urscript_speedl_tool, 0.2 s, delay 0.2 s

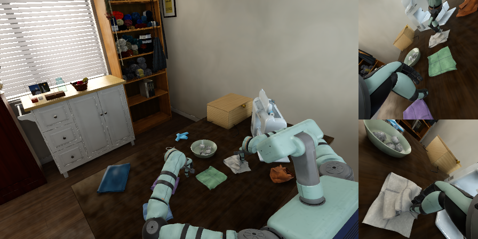R 312 799 931, 0 100 -2, 4 2 100, 0, tips 12 30 106, 19 42 106, 4 43 107. L -11 713 759, 2 100 5, -39 5 -92, 23, tips 13 -22 104, 18 -57 105, 3 -57 105. Base. Camera 845, -4 47 88, 100 8 0

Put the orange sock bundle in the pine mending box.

speedl(in_tool([-0.020, -0.015, 0.040, 0.06, -0.01, 0.03]), a=5) # right
rq_move(254) # right
set_thumb([0.000, 0.000, 0.000]) # right
set_index([0.000, 0.000, 0.000]) # right
set_middle([0.000, 0.000, 0.000]) # right
speedl(in_tool([0.000, 0.000, 0.000, 0.00, 0.00, 0.00]), a=5) # left
rq_move(183) # left
set_thumb([0.000, 0.000, 0.000]) # left
set_index([0.000, 0.000, 0.000]) # left
set_middle([0.000, 0.000, 0.000]) # left
set_base([0.000, 0.000, 0.00])
